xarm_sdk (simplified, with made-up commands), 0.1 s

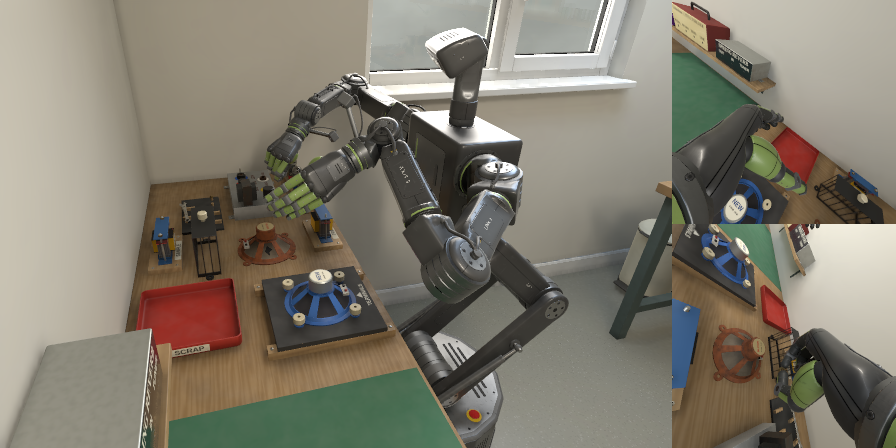R 460 -208 172, 38 0 -92, 47 86 20, 0, tips 17 34 106, 19 55 108, 6 44 65, -10 42 58, -22 41 52. L 499 172 322, 66 -51 -56, -61 -79 1, 96, tips 15 12 123, 21 -106 124, 4 -106 125, -13 -107 122, -28 -104 102. Base. Camera 625 978 698, -24 -84 -49, -96 27 2
right.set_servo_cartesian([459.8, -208.3, 171.7, 168.0, 19.3, 147.3])
right.set_gripper_position(1)
right.move_thumb(17.3, 34.4, 106.4)
right.move_index(19.0, 54.7, 108.5)
right.move_middle(6.4, 44.4, 64.7)
right.move_ring(-10.3, 42.0, 57.5)
right.move_little(-21.8, 41.3, 52.1)
left.set_servo_cartesian([498.9, 172.1, 322.1, 179.3, -56.1, -36.8])
left.set_gripper_position(850)
left.move_thumb(15.0, 12.0, 123.1)
left.move_index(21.1, -105.6, 124.2)
left.move_middle(4.0, -106.2, 125.3)
left.move_ring(-12.6, -106.9, 121.5)
left.move_little(-28.2, -104.4, 102.2)
base.move(0.0, 0.0, 0.0)

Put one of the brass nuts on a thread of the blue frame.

right.set_servo_cartesian([420.5, -170.8, 166.1, 174.5, 16.6, 165.4])
right.set_gripper_position(3)
right.move_thumb(18.2, 38.4, 104.3)
right.move_index(19.8, 50.9, 106.1)
right.move_middle(6.4, 44.5, 64.7)
right.move_ring(-10.5, 42.1, 57.4)
right.move_little(-21.4, 41.3, 51.9)
left.set_servo_cartesian([498.7, 172.3, 322.1, 179.4, -56.1, -36.9])
base.move(0.0, -0.1, 0.0)
